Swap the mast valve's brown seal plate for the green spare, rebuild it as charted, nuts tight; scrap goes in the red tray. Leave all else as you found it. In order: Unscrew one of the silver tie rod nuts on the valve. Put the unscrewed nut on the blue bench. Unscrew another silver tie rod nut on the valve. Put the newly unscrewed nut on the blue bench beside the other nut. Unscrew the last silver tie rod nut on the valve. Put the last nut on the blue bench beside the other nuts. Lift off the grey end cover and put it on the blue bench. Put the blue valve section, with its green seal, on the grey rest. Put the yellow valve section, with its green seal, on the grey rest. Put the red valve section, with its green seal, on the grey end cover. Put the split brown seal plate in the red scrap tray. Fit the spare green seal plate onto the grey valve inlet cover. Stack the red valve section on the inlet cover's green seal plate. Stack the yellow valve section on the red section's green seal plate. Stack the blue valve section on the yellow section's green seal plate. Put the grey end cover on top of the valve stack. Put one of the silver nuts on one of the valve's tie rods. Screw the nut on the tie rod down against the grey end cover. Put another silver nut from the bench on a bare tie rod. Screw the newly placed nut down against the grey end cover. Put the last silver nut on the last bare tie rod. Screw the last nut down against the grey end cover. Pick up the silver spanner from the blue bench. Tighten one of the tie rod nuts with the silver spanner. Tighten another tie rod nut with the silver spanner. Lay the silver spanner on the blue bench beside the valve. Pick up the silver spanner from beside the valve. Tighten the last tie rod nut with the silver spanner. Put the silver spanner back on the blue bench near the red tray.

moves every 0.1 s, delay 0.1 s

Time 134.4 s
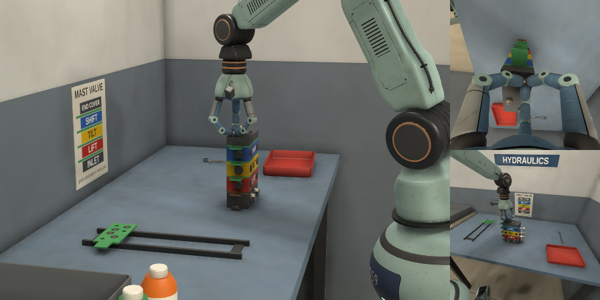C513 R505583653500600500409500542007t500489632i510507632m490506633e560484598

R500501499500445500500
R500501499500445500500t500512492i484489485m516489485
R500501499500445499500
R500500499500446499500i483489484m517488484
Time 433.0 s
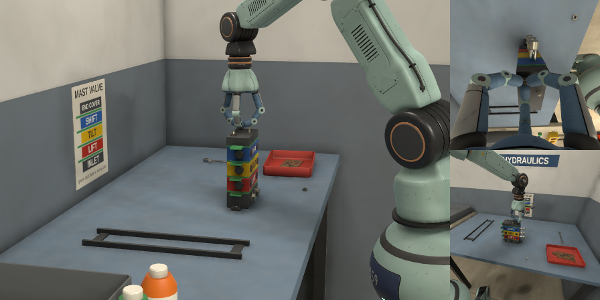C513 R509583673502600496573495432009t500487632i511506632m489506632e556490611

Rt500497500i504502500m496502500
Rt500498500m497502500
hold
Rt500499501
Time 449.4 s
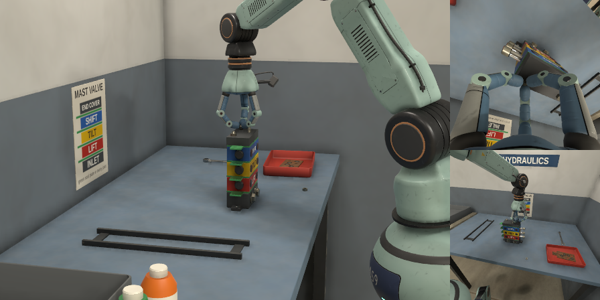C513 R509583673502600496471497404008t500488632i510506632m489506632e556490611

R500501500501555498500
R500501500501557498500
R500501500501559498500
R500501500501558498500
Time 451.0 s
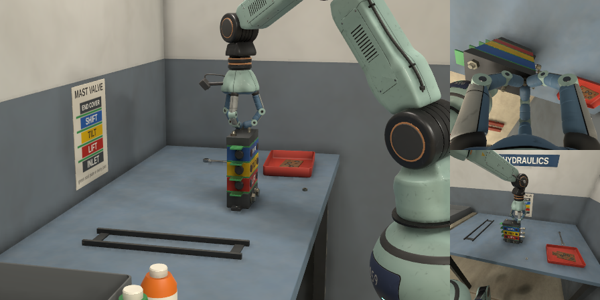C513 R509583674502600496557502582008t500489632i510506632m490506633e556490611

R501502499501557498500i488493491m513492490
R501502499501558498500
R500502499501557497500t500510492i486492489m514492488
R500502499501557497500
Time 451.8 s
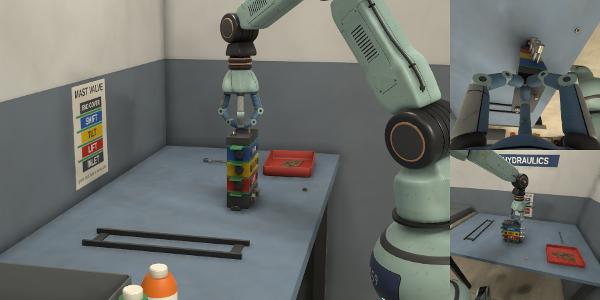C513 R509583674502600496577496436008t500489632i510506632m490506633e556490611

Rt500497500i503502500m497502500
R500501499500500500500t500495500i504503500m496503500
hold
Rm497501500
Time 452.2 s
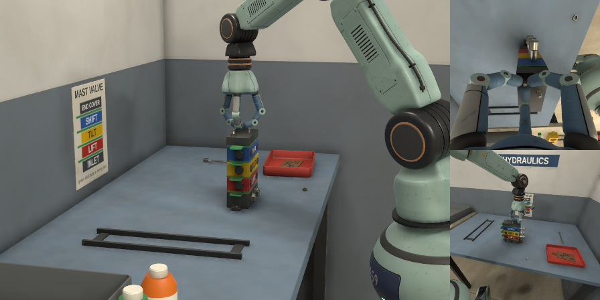C513 R509584673502600496574496432015t500485632i513508632m487508632e556490611

Ri502500500
Rt500499501
hold
R500499500500496500500i500500501
R500498500499476501500
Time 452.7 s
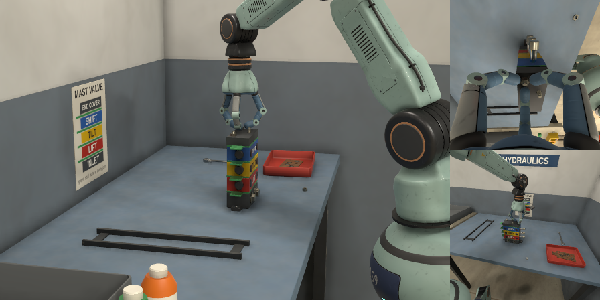C513 R509584673502600496575496434019t500483632i515509632m485509632e556490611

R500498500499454502500
R500499500499444502500
R500500500499444502500
R500500500498443502500
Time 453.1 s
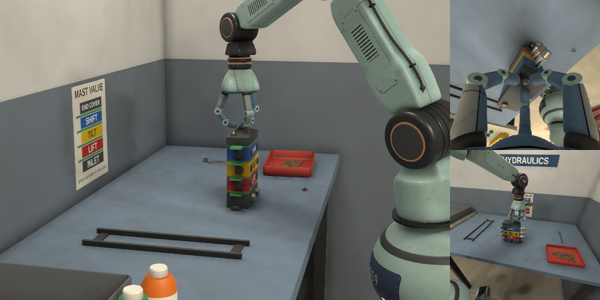C513 R509583673502600496600498505019t500483633i515509633m485509632e556490611

R500500500498443502500
R500500500499443503500
R500500500499443503500
R500500500499442502500
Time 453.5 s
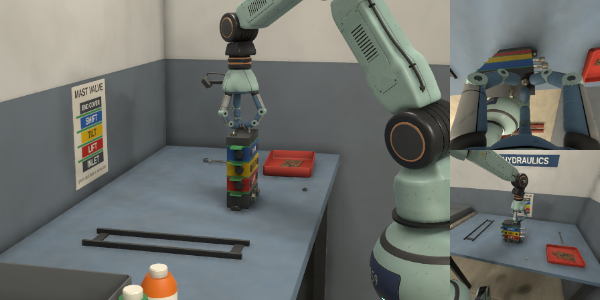C513 R509583673502600496560502580019t500483633i515509633m485509632e557490611

R500500501499443502500
R500500500498443502500
R500500500498443502500
R500500500499443502500
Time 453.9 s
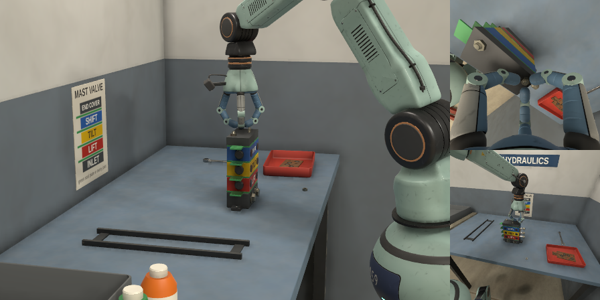C513 R509583673502600496477505597019t500483633i515509633m485509632e556490611

R500500500499444502500
R500500500499442502500
R500500500498442502500
R500500500498443502500
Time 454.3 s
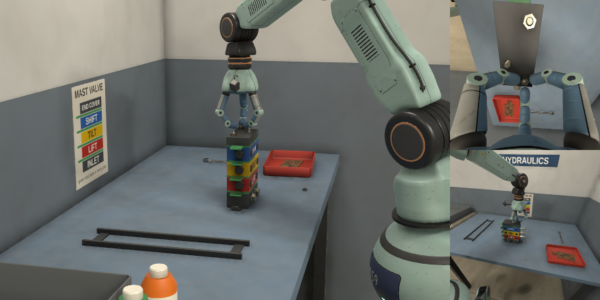C513 R509583673502600496411504545019t500483633i515509633m485509632e556490611

R500501500499443502500
R500500500499443502500
R500500500499444502500
R500501500498443502500
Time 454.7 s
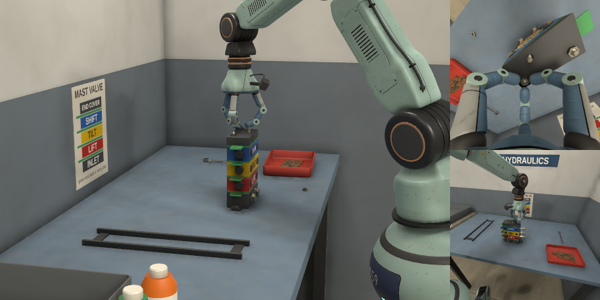C513 R509583673502600496408501460019t500483633i515509633m485509632e556490611

R500502500498443502500t500505500i495497500m504498500
R500502500499443502500
R500501500499446502500t500505500i495497499m504498500
R501502500499467502500t500499500i501499500m504498500
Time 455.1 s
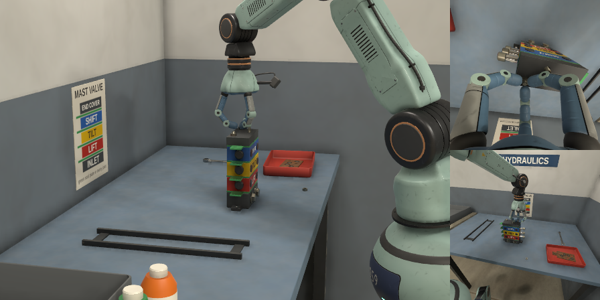C513 R509583673503600496469497405010t500487633i510507633m488507632e556490611

R501502500500489501500t500499500m504498500
R500501500t500500499i500499500m500500499
Rt500504498i495497497m504498497
R500501500500505500500i495497497m504498497
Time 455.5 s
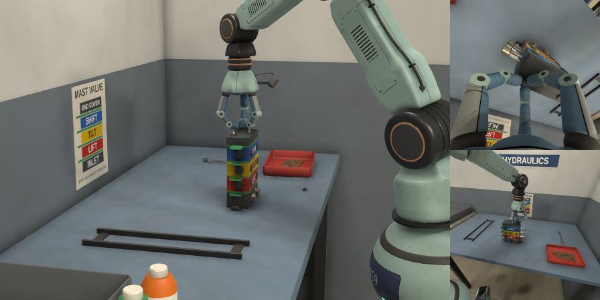C513 R509584673502600496479497402009t500487632i510506632m490506632e556490611

R500501500500525499500
R500501500501546498500
R500501500501555498500
R500501500502558498500m505497497
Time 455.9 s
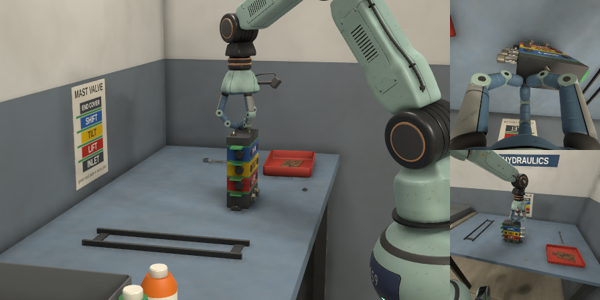C513 R509584673502600496429498430008t500488632i510505632m490506632e556490611

R500501500502558498500
R500501500501558498500t500503498i495498497m505497496
R500501500501557498500
R500501500501557498500i494498497m506496496
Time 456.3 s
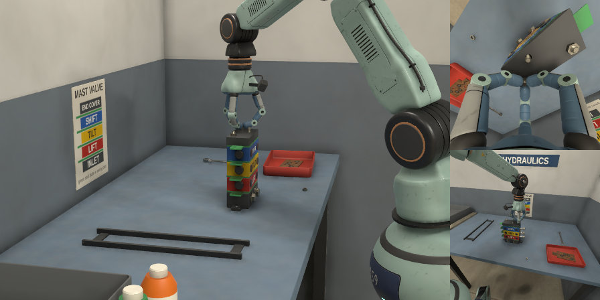C513 R509584673502600496401502510008t500488632i510506632m489506632e556490611

R501501500501557498500
R501501500501557498500t500505498i493497496m508496495
R501501500501557498500t500505497i492496495m508495494
R501501500501558498500m509495494
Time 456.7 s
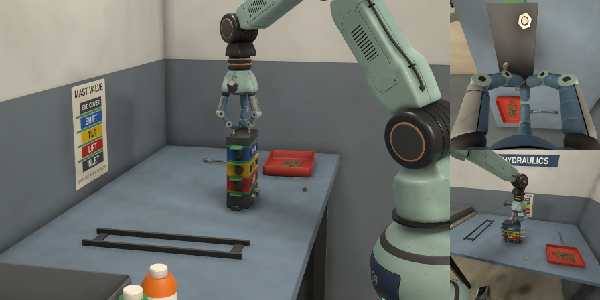C513 R509584674502600496443504582008t500488632i510506632m489506632e556490611

R500502500501558497500t500506496i490495493m510494492
R501502500501556497500
R501502499501558498500t500507495i489495492m511493491
R501502499501557498500
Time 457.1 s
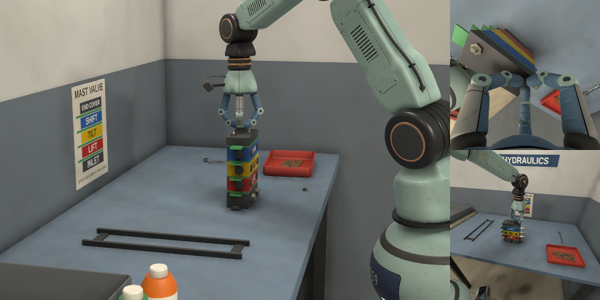C513 R509584674502600496527503596008t500488632i510506632m490506632e556490611

R501502499501558498500t500508495i488494492m513492490
R501502499501558497500i487494491
R500502499501557497500t500509494i486493490m514492489
R500502499501557498500m514491488
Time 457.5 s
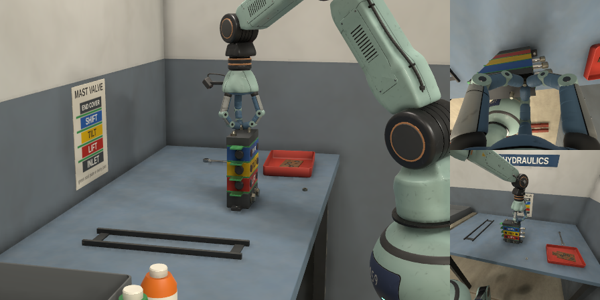C513 R509584674502600496591500542008t500488632i510506632m490507632e556490611

R500502499502558498500i485493488m515491487
R500502499501559497500t500510493i484493488m515490486
R500502499501559497500t500511492i482493486m515490486
R500502499501554498500t500509494i485494490m512491489
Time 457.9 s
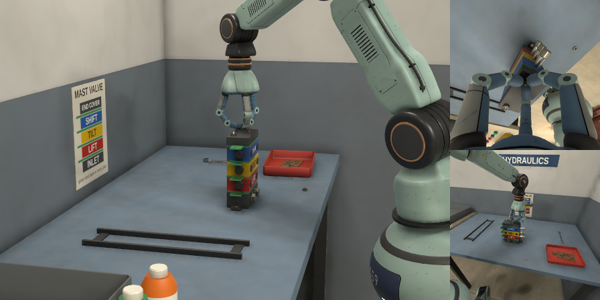C513 R509584674502600496590496457009t500488632i512505633m491509633e556490611

R500502500501533499500t500504498i494499497m504495497
R500502500500512499500t500499500i499502500m498498500
Rt500497500i501504500m496499500
Rt500495500i503504500m495501500
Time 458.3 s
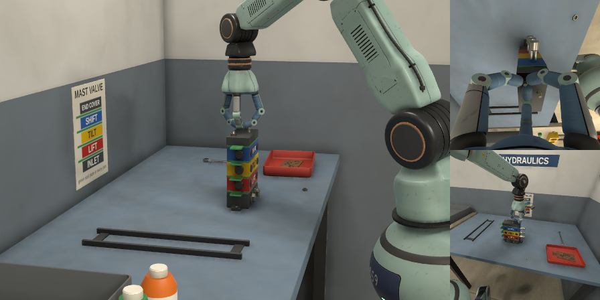C513 R509584674502600496573495432011t500487632i512505633m490509632e556490611

R500502499m496501500
Rt500498500m497501500
Ri501501500m498500500
hold
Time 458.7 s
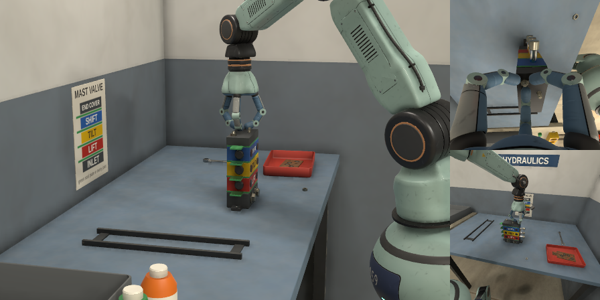C513 R509584673502600496573495432019t500483632i515508633m485509633e556490611

Rm499499500
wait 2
R500491500
R501482501500499500500
R506480502500493500500
R512482504501484500500
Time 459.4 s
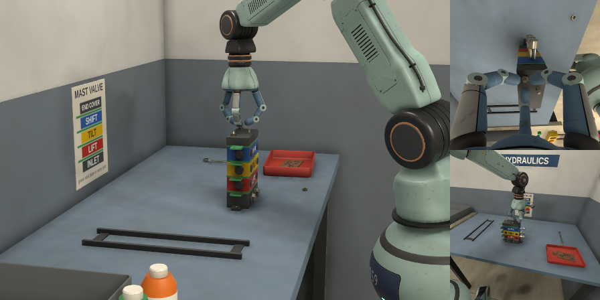C513 R510579674502600496575495434019t500483632i515508633m485509633e558489610

R523490508501472500500
R533497511500460500500
R539500513500453501500
R542500514500448501500
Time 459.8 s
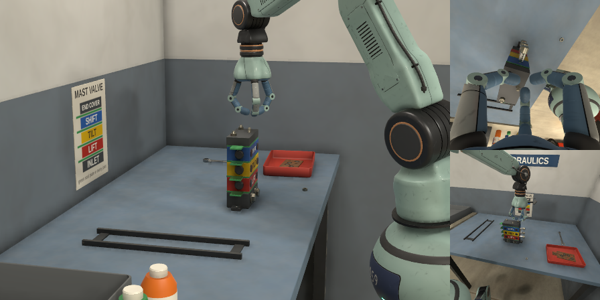C513 R521576678503600498597496477019t500483632i515508633m485509633e563486609

R543500514500446500500
R543503514500445500500
R537512512500445500500
R531523510500445500500
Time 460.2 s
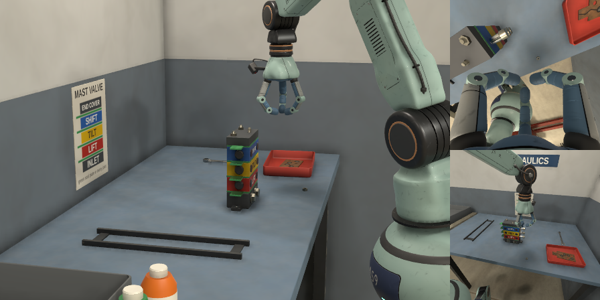C513 R540577684502600500583498556019t500483632i515508633m485509633e569484609

R522537508500447500500
R515550506499446500500
R510555504499448500500
R509555503500450500500
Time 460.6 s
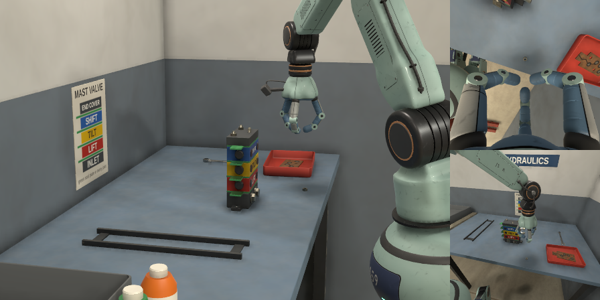C513 R548595688501600501516499599019t500483632i515508633m485509633e568488618

R508547502500457500500
R506538501500465500500
R504527501500475500500
R502517501500484500500
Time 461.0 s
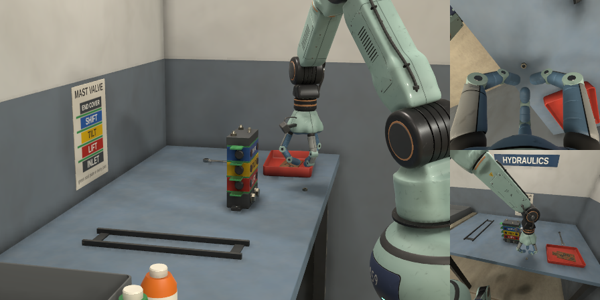C513 R552614689500600500458500591019t500483632i515508633m485509633e565494627

R501508500500493500500
R501502500500498500500
hold
hold
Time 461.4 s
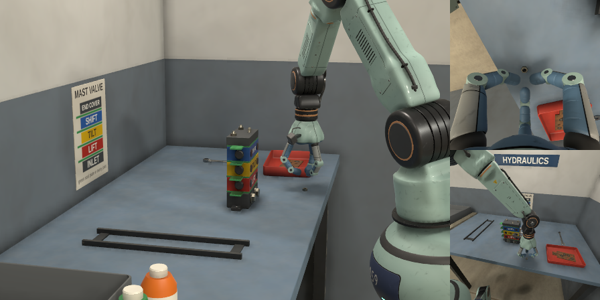C513 R552618689500600500449500586019t500483632i515508633m485509633e565495628

R500507500500497500500
R500515500500494500500
R500519499500494500500
R500518500500496500500
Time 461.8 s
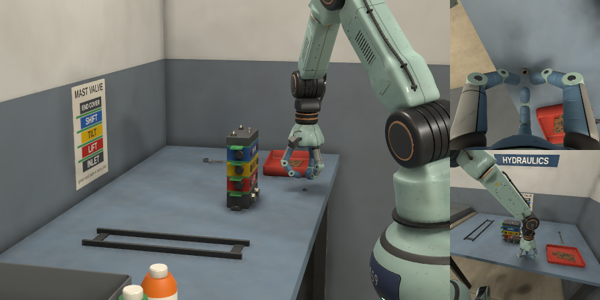C513 R552622689500600500444500583019t500483632i515508633m485509633e564497631

R501516500500498500500
R500513500
R500508499
hold
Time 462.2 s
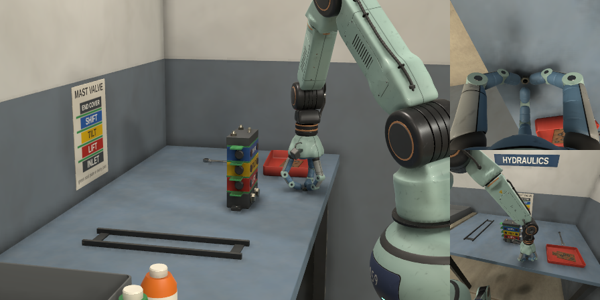C513 R552628689500600500441500581019t500483632i515508633m485509633e563500634

hold
Rt500505501i495498500m504497500
hold
Rt500505500i495498500m504498500
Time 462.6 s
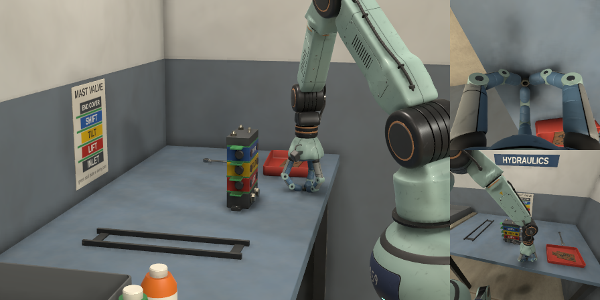C513 R552629689500600500442500581012t500486633i512507633m487507633e563500634

Rt500505500i495497500m505498500
Rt500502498i496498497m504498497
Rt500507494i489494491m511494491
Rt500512490i483490484m517490485
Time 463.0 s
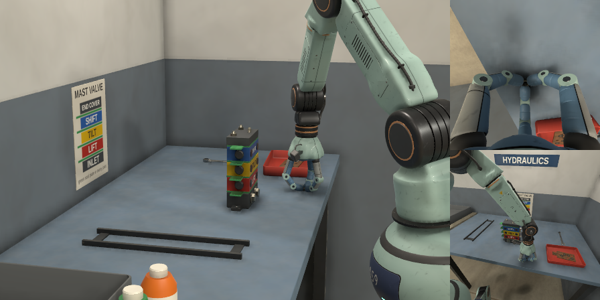C513 R552628689500600500442500581008t500489632i510506633m489506632e563500634

Rt500513490i482490484m517490484
hold
hold
R500494500500499500500
R500486500500497500500
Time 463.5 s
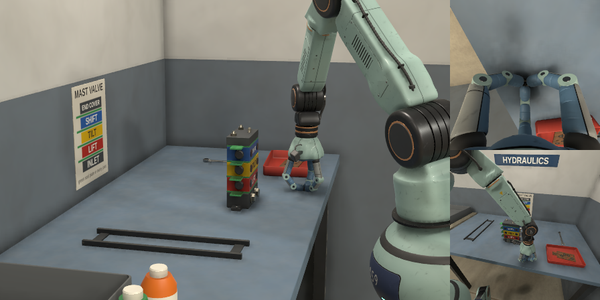C513 R552628689500600500441500581008t500489632i510506632m489506632e563499633

R499479500500489500500
R498474499500479500500
R497464499499468500500
R497454498499460499500
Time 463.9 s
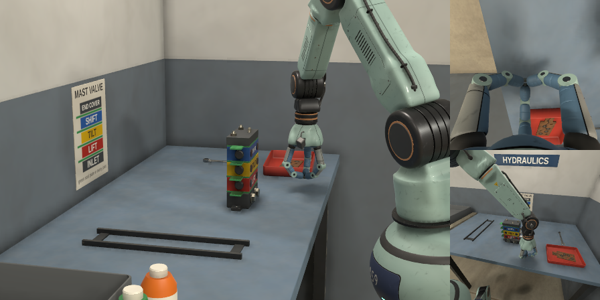C513 R551615688500600500419500559008t500489632i510506632m489506632e565494627

R497447498500454499500
R496443497500450499500
R495441497500446499500
R493445496500447499500
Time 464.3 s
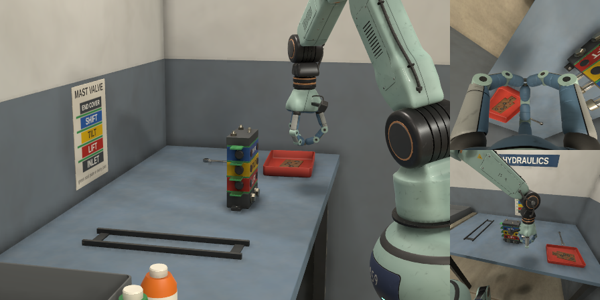C513 R550591687501600501401501487008t500489632i510506632m489506632e570485614

R486453492500447499500
R477465487500447499500
R467478481500445499500
R459490476500446499500
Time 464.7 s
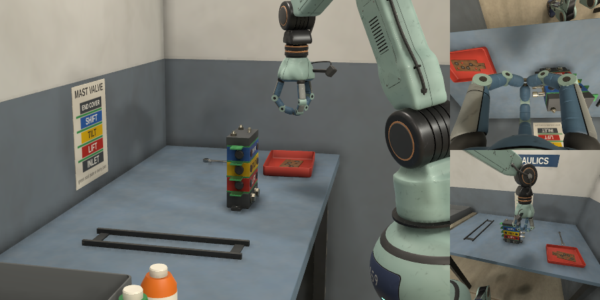C513 R540574681501600503442503418008t500489632i510506632m489506632e570482604

R455498473500448499500
R455502473500450500500
R461503476500456501500
R468502480500464501500
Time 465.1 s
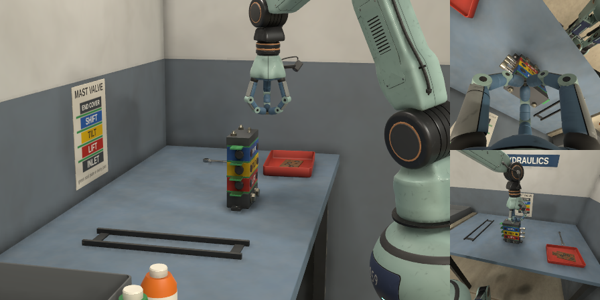C513 R521574669500600504514504401008t500489632i510506632m489506632e567482599

R477501486500475501500
R485501491500484501500
R493500496500492501500
hold
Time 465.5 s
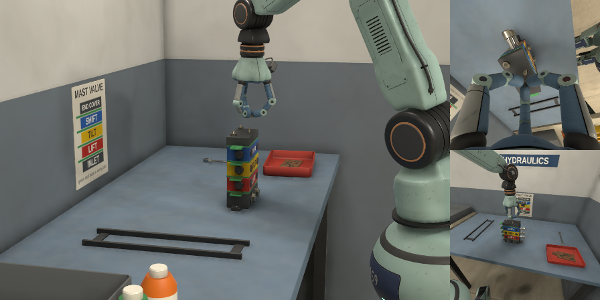C513 R514574665498600504541504409008t500489632i510506632m489506632e565482598

hold
hold
R500508500
R500515500
R500516500
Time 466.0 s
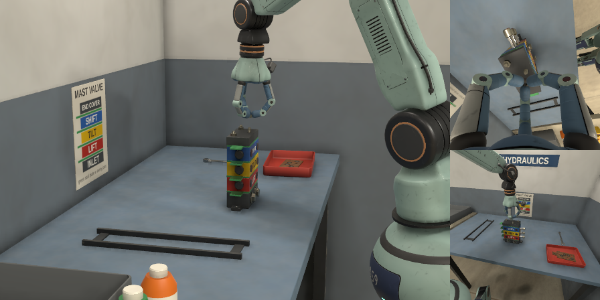C513 R514577665497600503541504409008t500489632i510506632m489506632e565483599

R500514500
R500511500
R500509500
R500505500
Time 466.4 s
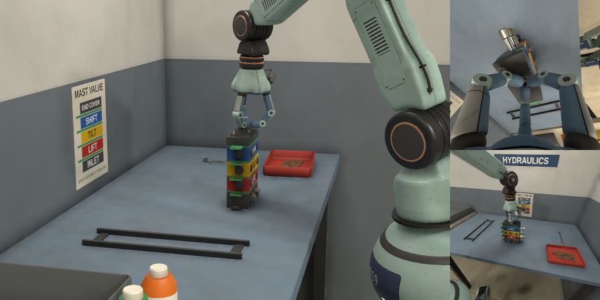C513 R514582665497600503541504409008t500489632i510506632m489506632e563483600

Rt500512491m517489485
hold
hold
R500501500500523501500
R500501500499547501500
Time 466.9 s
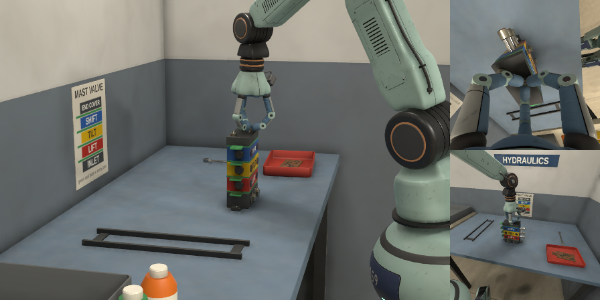C513 R514583665497600504537504407008t500489632i510506632m489506632e563483600

R500501500499555502500
R500501500499555502500
R500501500499555502500
R500501500499555502500
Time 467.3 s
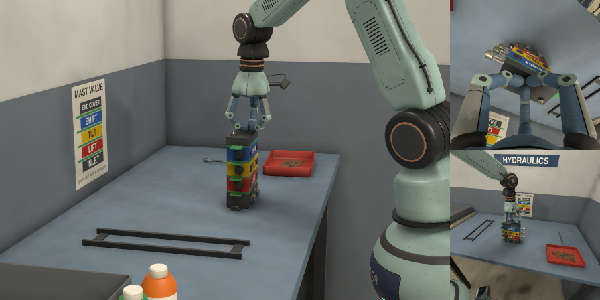C513 R514583665498600504457503410008t500489632i510506632m489506632e563483600

R500501500499555503500
R500501500499556503500
R500501500499555502500
R500501500498555502500
